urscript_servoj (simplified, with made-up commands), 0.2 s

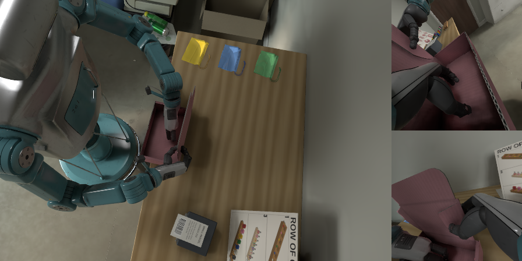R joints 14 14 -5 119 50 -65 41, 488 -94 947, 6 86 -50, 100 -7 0, 5, tips 15 35 122, 20 53 123, 4 55 123. L joints 44 24 -54 102 55 -68 -19, 430 18 817, 0 0 -100, -27 96 0, 66, tips 15 -6 125, 21 -86 125, 4 -88 125. Torso joints 291. Base. Camera 501 -336 1919, 3 31 -95, 99 15 8
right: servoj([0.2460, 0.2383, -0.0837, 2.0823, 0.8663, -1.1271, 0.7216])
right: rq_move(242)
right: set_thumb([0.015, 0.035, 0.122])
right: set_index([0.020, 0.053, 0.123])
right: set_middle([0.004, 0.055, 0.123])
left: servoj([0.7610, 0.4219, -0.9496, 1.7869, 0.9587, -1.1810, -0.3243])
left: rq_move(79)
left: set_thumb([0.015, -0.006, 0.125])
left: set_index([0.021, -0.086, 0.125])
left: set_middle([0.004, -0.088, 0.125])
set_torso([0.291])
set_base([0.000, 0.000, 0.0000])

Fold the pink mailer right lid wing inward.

right: servoj([0.2628, 0.2302, -0.0945, 2.0691, 0.8536, -1.1282, 0.7267])
right: rq_move(255)
right: set_thumb([0.015, 0.037, 0.122])
right: set_index([0.020, 0.047, 0.121])
right: set_middle([0.004, 0.052, 0.123])
left: servoj([0.7447, 0.4264, -0.9558, 1.7669, 0.9560, -1.1616, -0.3438])
left: rq_move(77)
left: set_thumb([0.015, -0.006, 0.124])
left: set_index([0.021, -0.087, 0.126])
